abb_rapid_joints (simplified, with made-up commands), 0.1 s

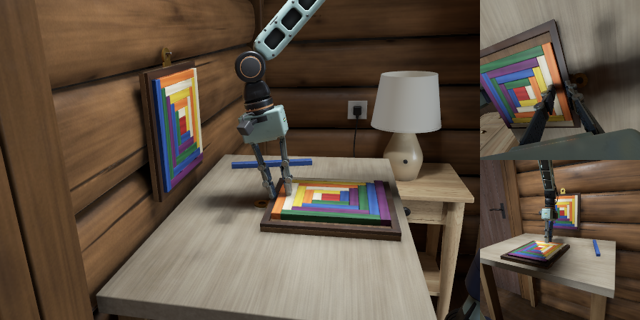R joints 31 63 33 86 -39 56 -73, 520 -89 47, -21 0 -98, 98 0 -21, 26. Torso joints 443. Base. Camera 375 802 403, 24 -92 -30, -97 -24 -5
MoveAbsJ [31.4,63.2,33.3,86.3,-39.2,55.7,-73.4], v10, fine, tool0;
g_MoveTo 26.2;
Set_torso [442.6];
Set_base [0.0,0.0,0.0];

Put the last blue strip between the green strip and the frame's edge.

MoveAbsJ [32.6,62.3,34.6,86.8,-40.0,56.6,-72.1], v60, fine, tool0;
Set_base [-0.1,-0.1,0.0];
